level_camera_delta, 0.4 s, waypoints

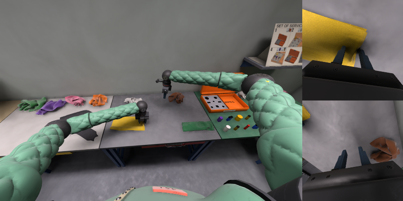R 127 619 692, 0 100 0, 26 0 97, 35. L -76 767 506, -3 100 0, 100 3 5, 42. Base. Head -5 44. Camera 1581, 0 70 71, 100 0 0

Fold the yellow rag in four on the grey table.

R500500500 L498505501500500500503 B500500500
